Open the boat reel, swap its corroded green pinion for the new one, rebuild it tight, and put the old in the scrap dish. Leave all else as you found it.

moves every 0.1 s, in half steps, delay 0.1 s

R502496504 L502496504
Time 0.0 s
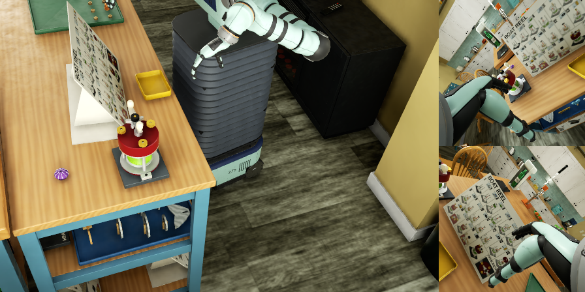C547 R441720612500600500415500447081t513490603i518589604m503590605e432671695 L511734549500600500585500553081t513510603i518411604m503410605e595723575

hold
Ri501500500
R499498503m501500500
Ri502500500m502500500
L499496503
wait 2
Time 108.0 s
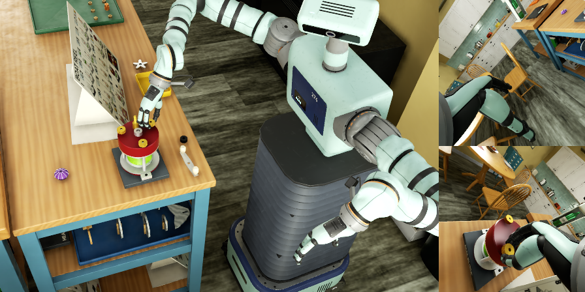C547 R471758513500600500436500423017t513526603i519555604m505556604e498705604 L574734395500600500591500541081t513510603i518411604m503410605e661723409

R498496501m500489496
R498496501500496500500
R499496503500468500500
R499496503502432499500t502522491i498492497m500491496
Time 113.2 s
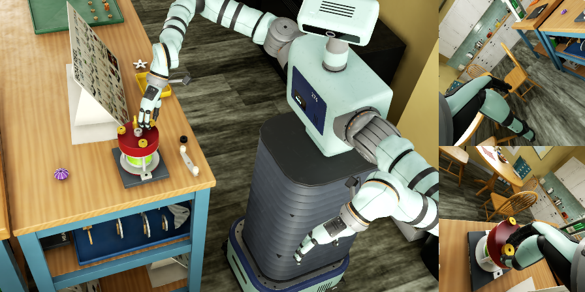C547 R471757513500600500443500418019t512524604i520556605m505556604e498707605 L574734395500600500591500541081t513510603i518411604m503410605e661723409

R497498504502412499500
R498498501500392500500t503525490i499488496m500489496
R498496501499384498500i498487496
R500496500499382498500t502521492i498489497m500491497
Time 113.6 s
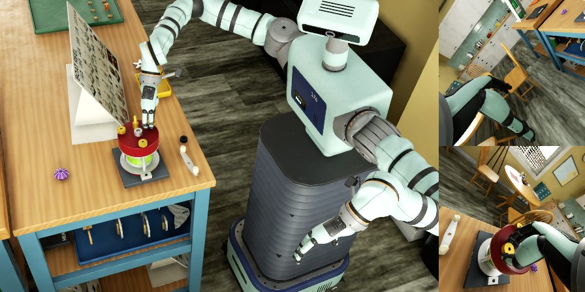C547 R470757513500600501506501400016t513527604i520556605m505555604e495715601 L574734395500600500591500541081t513510603i518411604m503410605e661723409

R500496500497392499500t501509497i499495499m500496499
R500496500497408499500t500499500i500501500m500501500
R502496499498442501500i500501500e494500440
R503498501500476500500t499498500i500502500m500502500
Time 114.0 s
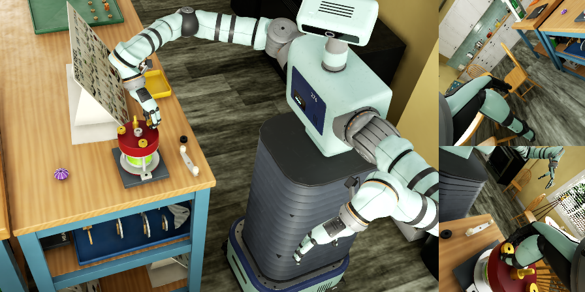C547 R470757513500600500568500427018t514526604i520557605m506556605e493719588 L574734395500600500591500541081t513510603i518411604m503410605e661723409

Ri500502500m500502500
R502498504m500502500
R501496502500504500500i500499500
R501498502500530500500e502514526
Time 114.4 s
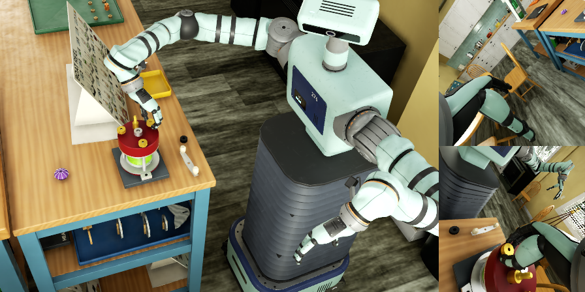C547 R470757513500600500575500434023t513523604i520559605m505558604e492718585 L574734395500600500591500541081t513510603i518411604m503410605e661723409

R502498504500564500500m500499500
R503496505500592500500t500500499
R503496505501608502500
R505496504498616501500
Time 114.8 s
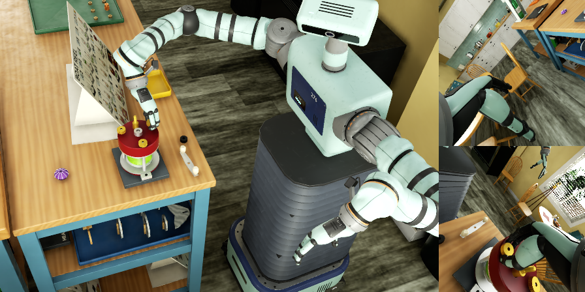C547 R470757513500600502530501405022t513523604i520558605m505557604e495717600 L574734395500600500591500541081t513510603i518411604m503410605e661723409

R504496503498616501500t500499501i500501500m500500501
R503496501498604501500t500499501i500499500
R502496499496588502500t501507499i499495499m500496499
R500496500498528501500t502517495i499490498m499492497
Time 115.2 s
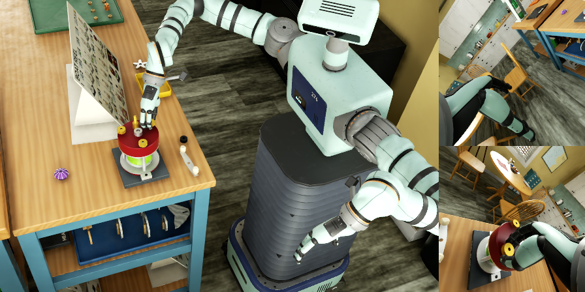C547 R471757513500600501450501413023t513522604i520558605m506557605e498708605 L574734395500600500591500541081t513510603i518411604m503410605e661723409

R501496502499458498500t502520493i499489497m499490496
R500498504499414498500i499492498
R497498504500392500500i499492498m500491497
R496496502500384500500t500518494i499491498
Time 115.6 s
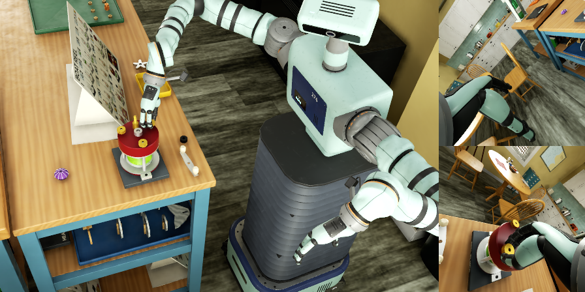C547 R470757513500600501484501401016t515526603i520555605m505555604e497714604 L574734395500600500591500541081t513510603i518411604m503410605e661723409

R498496501497382499500t499515495i499492497m500492497
R500496500497392499500t499506498i499496499m500497499
R500496500499410498500t499500500i499500500m500501500
R501496502500470500500t500499500i500501500
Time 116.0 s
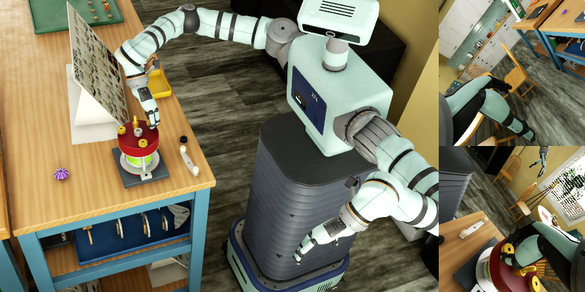C547 R470757513500600500562500422017t516525604i520555605m505555605e493720588 L574734395500600500591500541081t513510603i518411604m503410605e661723409

R502498504500542500500t499498500i500502500m500502500
R503498505500588500500
R502496504500608500500
R502496504500616500500e521452561
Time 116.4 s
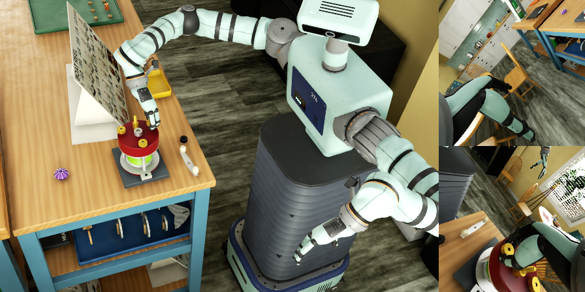C547 R470757513500600501530501405022t515523604i520558605m505557605e495717600 L574734395500600500591500541081t513510603i518411604m503410605e661723409

R503496501498616501500t498500501i500499500m501499501
R504496500498604501500t498501500m501500500
R503496501498588501500t499509498i499494499m500496499
R501496502498528501500t501518495i499490498m499491497
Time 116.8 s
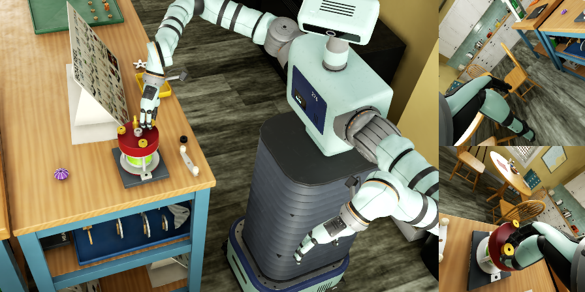C547 R471757513501600501458501409022t513523604i520557605m505557605e498708605 L574734395500600500591500541081t513510603i518411604m503410605e661723409

R501498502498458501500t502520493i499490497m499490496
R499498503500414500500t503520493i499490497m500491497
R497496504500392500500t503520493
R498496501500384500500t502519493i498489497
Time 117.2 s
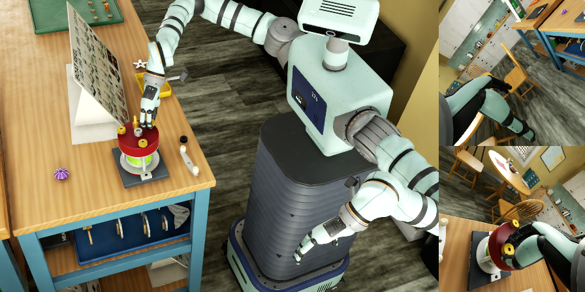C547 R470757513500600501484501401016t513526604i520555605m505554604e497713604 L574734395500600500591500541081t513510603i518411604m503410605e661723409

R500498500499384498500t501516494i498490497m500493497
R500496500499392498500t500507498i499496499m500497499
R501496502500410500500t499500500i501500500m500501500
R503498501501472502500t499499500i500501500
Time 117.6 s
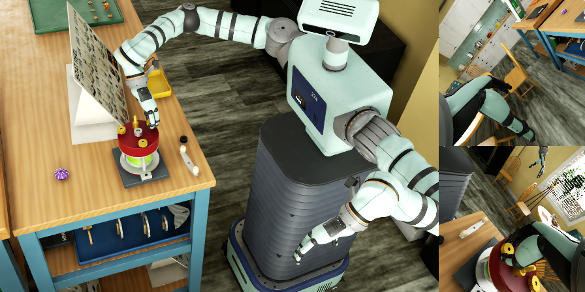C547 R470757513501600500563500422017t514525604i520556605m505554605e493719588 L574734395500600500591500541081t513510603i518411604m503410605e661723409

R502498504501542502500t499498500i500502500m500502500
R503496505500588500500m500503500
R503498505500608500500t500499500i500502500e519466576
R503498505500616500500
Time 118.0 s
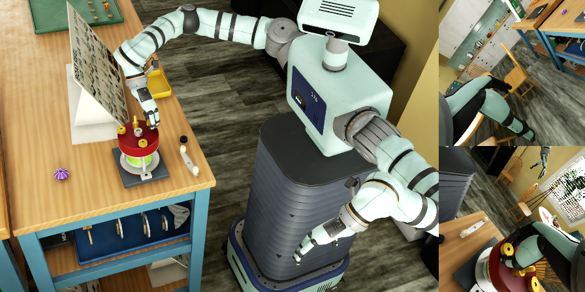C547 R470757513500600501530501405022t513523604i520558605m505557605e495715600 L574734395500600500591500541081t513510603i518411604m503410605e661723409

R504496503500616500500t500501501i500498500m500499501
R504496498498606501500t500503501i500495500m500496501
R502496499498588501500t500503500
R501496502498528501500t500506499m500498499
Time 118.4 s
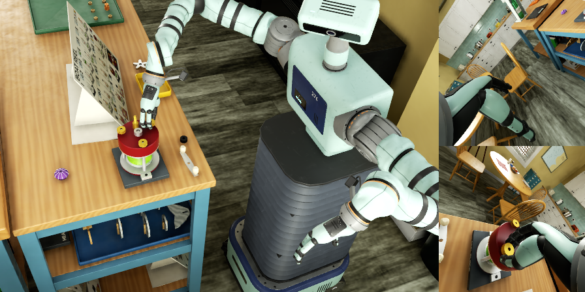C547 R471757513500600501450501413020t513523605i520556605m505556606e498705605 L574734395500600500591500541081t513510603i518411604m503410605e661723409

R499496503498458501500t502513496i499495498m500494497
R498498505500412500500t502519494i498493498m499492496
R497498504500392500500t501517494
R496496502499384498500t500518493i498491497m500491496
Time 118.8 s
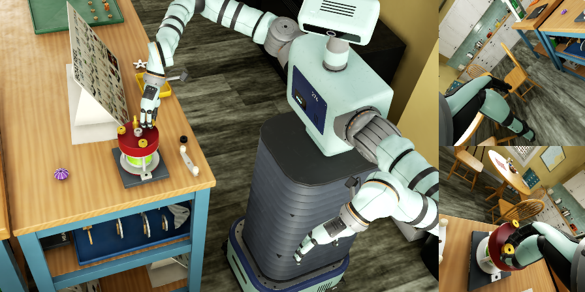C547 R470757513500600501484501401017t515526604i520555605m505555605e497711604 L574734395500600500591500541081t513510603i518411604m503410605e661723409

R498496501499382498500t499519493
R499492498497392499500t498518493i499490496
R499488498497408499500i499490497
R500488500498442501500t497518493
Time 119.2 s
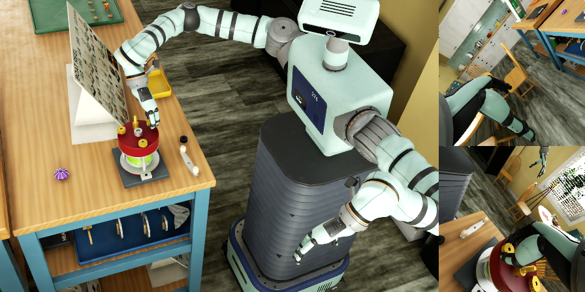C547 R470757513501600500563500422016t516526604i520555605m506555605e493718587 L574734395500600500591500541081t513510603i518411604m503410605e661723409

R501488502500478500500
R503488501500494500500
hold
Rt497515495i498491498m499492497
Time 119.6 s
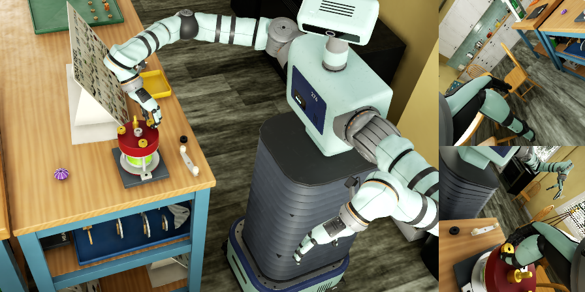C547 R470757513500600500576500435016t515527604i520555605m506556605e492718585 L574734395500600500591500541081t513510603i518411604m503410605e661723409

R502492499t499506498i499496499m500496499
R503496501500504500500t500499500i500501500m500501500
R503498501500530500500t500499500
R501498502500564500500t500499500i500502500m500502500
